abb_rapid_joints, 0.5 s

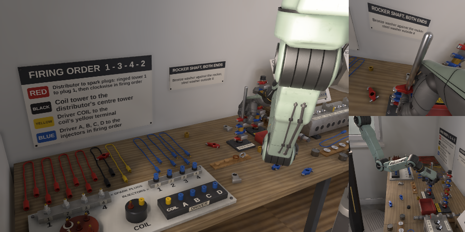R joints 70 28 89 33 -88 -13, 424 -523 929, 26 27 -93, 73 -68 0, 22, tips 22 28 129, 23 85 130, 8 52 86, -13 49 77. Torso joints 646. Base. Camera -68 649 1501, 55 -72 -41, -79 -61 2
MoveAbsJ [70.3,27.6,88.8,32.6,-88.1,-12.5], vmax, fine, tool0;
g_MoveTo 21.8;
Set_thumb [22.1,27.7,128.5];
Set_index [22.6,85.4,129.9];
Set_middle [8.4,51.7,86.4];
Set_ring [-13.3,48.8,76.8];
Set_torso [645.9];
Set_base [0.0,0.0,0.0];

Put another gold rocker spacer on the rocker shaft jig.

MoveAbsJ [73.3,32.3,87.6,33.8,-92.7,-12.7], vmax, fine, tool0;
g_MoveTo 20.1;
Set_thumb [22.0,29.1,128.5];
Set_index [22.6,83.4,130.4];
Set_middle [7.6,52.3,89.9];
Set_ring [-13.3,48.3,80.1];
